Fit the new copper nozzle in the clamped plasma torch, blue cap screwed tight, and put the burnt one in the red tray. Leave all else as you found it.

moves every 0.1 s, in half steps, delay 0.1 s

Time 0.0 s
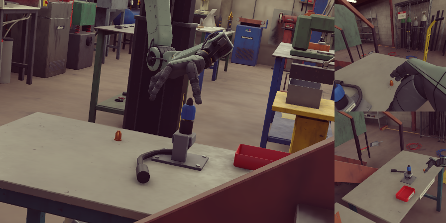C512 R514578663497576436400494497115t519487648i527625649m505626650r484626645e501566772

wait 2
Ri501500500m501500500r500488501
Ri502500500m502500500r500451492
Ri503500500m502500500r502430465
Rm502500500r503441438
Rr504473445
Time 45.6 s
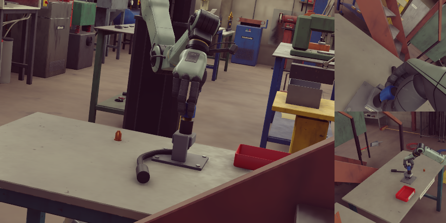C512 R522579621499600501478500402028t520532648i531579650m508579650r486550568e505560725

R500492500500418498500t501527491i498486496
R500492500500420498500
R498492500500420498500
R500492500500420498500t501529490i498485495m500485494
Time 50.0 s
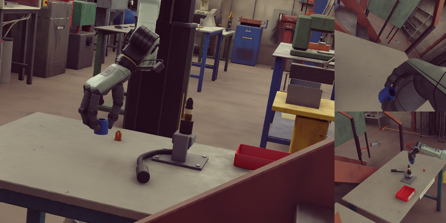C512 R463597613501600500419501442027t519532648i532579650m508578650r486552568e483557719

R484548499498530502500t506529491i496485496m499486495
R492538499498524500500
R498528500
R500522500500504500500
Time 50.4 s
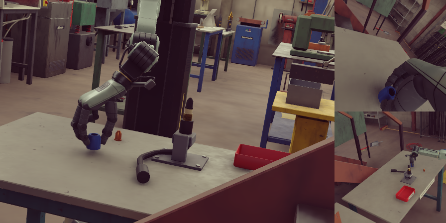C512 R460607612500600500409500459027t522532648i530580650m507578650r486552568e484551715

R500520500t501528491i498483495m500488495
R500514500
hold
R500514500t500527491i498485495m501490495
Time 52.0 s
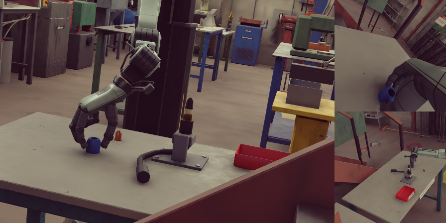C512 R460608612500600500405500468040t521525648i531586650m508584649r486551569e484547713

R500448500500528500500r500499507
R500450500500526500500r500499506
R500464500502520500500r500498505
R500476500502512500500
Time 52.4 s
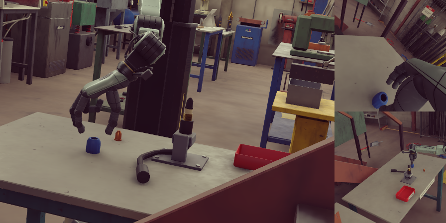C512 R460597612500600500401500486055t520519648i531593650m508593650r486549578e486536707

R500488502
hold
R500500500500500500500
hold
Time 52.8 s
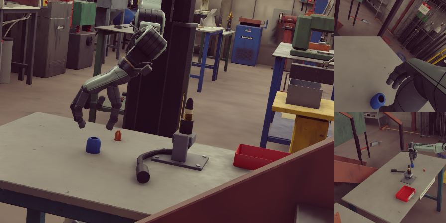C512 R460595612500600500401500490055t520519648i531593650m508593650r486548580e486531705

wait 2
Rt500497501i499505501m500495498
Rt500487502i496515502m499476485
Rt499477501i494525501m499466466
Rt500475498i493524498m500468450
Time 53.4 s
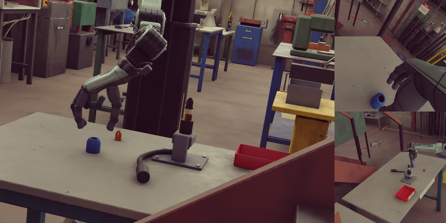C512 R460595612500600500400500490058t520514650i530600651m508584646r486548580e486530705

Rt500481497i493516496m501484458
Rm501495480
Ri497503499m500498492
Rm500500496
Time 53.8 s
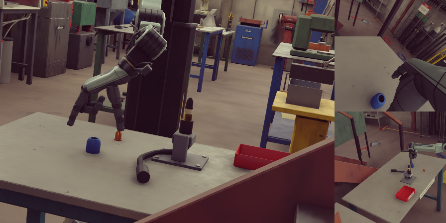C512 R460595612500600500400500490082t519488648i521625648m507553594r486548580e486530705

hold
hold
R500494500498500498500t500503501i500497501
R500488500496500498500t500507502i500494502
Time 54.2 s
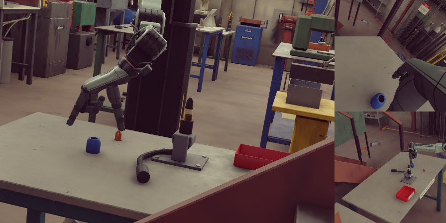C512 R460595612500600500400500490083t519487647i520625648m507553590r486548580e486530705

R502482504494498498500t500509501i500491501
R507476508492498497500t500511501i500489501
R511472509488498497500t500510500i500490500
R517468513486496495500t500509500i500490500
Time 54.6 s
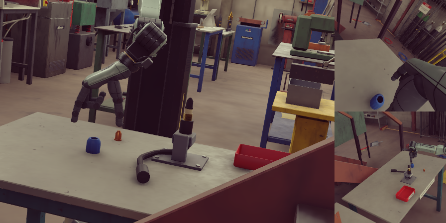C512 R461591613502600495401501489068t520497649i520615650m507553590r486548580e486539709

R523468516486496495500t500509500i500490500
R527468520484496495500t500509500i500489500
R536466524479496493500t500509500i500489500
R542468527478494494500t500508500i500489500
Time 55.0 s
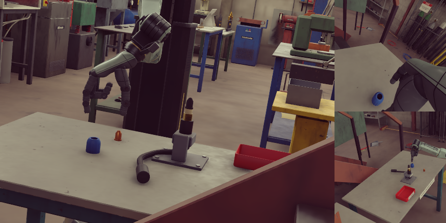C512 R466584616506598483401503486050t520508649i520602650m507553590r486548580e487552716

R552468531476494494500t500508500i500489500
R561468536473494492500t500508500i500489500
R569468537471494492500t500509500i500495500
R575472537467494492500t500510500i500495500
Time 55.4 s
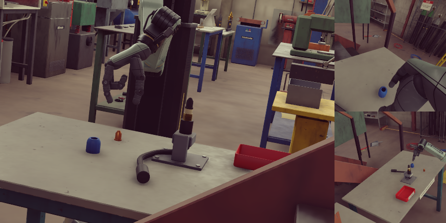C512 R477576622512593465402505481033t520518649i520588650m508553590r486548580e491565726

R579476537465492492500t500500499i500496499
R581480537467492492500t500504499i500490499m500500498r500500499
R584484532467494492500i500499500m501500500r500501500
R586490526465494492500t500505500m500500501
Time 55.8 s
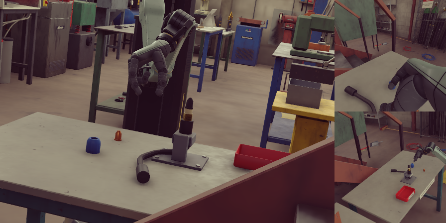C512 R494570629519581444404505474024t520524649i520582650m508553589r486548579e496577739

R585498516466494494500t500502500i500501500m500500501r500500501
R582508502468494494500t500506499i500493498m500500498r500500498
R569516489472496494500t500501500i500501500m500499500r500499500
R546522475478496496500m500500501
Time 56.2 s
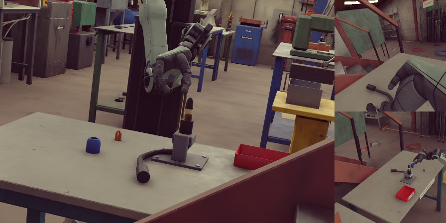C512 R513568632525563426405502469017t520529648i521580650m508553589r486549579e501584752

R526522468484498497500t500500501i500501501r500500501
R514518471t500504500i500496500
R508514477t500505500
R505512482t500505500i500495500
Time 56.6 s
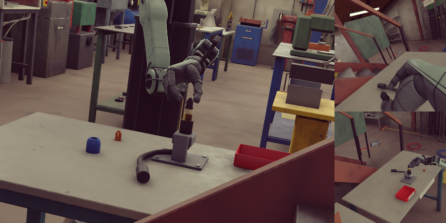C512 R521572626527553420405500468016t520531649i521580650m508552590r486548579e502585754

R503508486t500504500i500496500
R501502492t499504500i500496500
R500500498t500504500i501495500
Rt500504500
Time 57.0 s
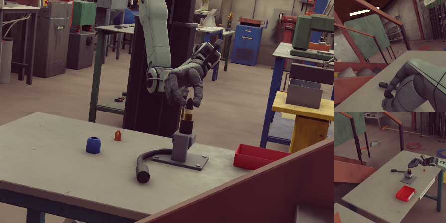C512 R522574623527553420405500468007t520537649i521575650m508552590r486548579e503584752

Rt500501499i500498499
Rt501507498i501493498m500500498r500500498
R500494500t501513496i502488496m500499496r500500496
R500486500t501515496i502487496
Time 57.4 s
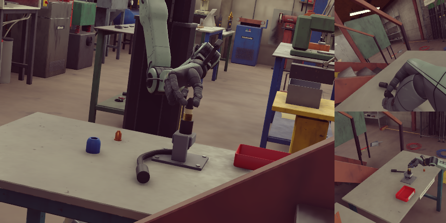C512 R522574623527553420405500468005t520538648i521573650m508553590r486549579e503584752

R500478500t501515496i502487496m500500496r500500496
R500474500m500500496r500500497
R508480501502498500500i502486496m500500496r500500497
R522488500504498502500t502514496m500500496r500501497
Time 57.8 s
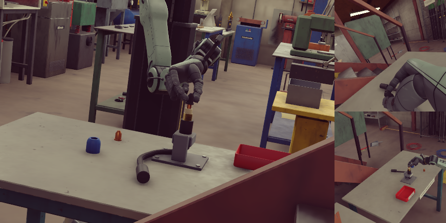C512 R522570623527553420405500468003t519540648i522572650m508552584r486549574e504583751

R544500501506496504500
R564512504508494503500i502486495m500500496r500501497
R582522504512492505500
R592524504514490505500m500500497r500501497
